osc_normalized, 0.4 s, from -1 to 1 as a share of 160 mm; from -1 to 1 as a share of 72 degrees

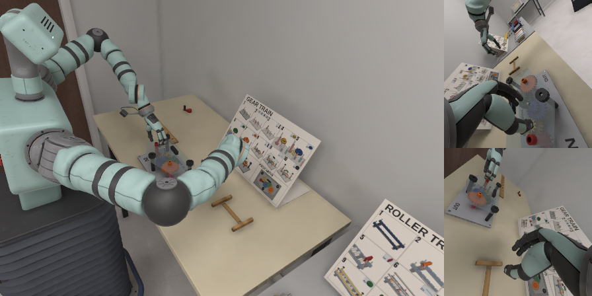R 503 -301 167, -1 0 -100, 58 82 -1, 28, tips 13 19 104, 20 59 105, 5 59 105. L 410 39 128, 0 0 -100, -38 93 0, 37, tips 13 -14 104, 20 -64 105, 5 -64 105. Base. Camera 48 -869 807, 50 64 -59, 82 -57 7

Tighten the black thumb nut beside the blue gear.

[0.000, 0.000, 0.000, 0.000, 0.000, 0.000, 0.30, 0.000, 0.000, 0.000, 0.000, 0.000, 0.000, 0.000, 0.000, 0.000, 0.081, 0.074, -0.010, 0.004, -0.002, 0.227, 0.06, 0.000, 0.000, 0.000, 0.000, 0.000, 0.000, 0.000, 0.000, 0.000, 0.000, 0.000, 0.000]
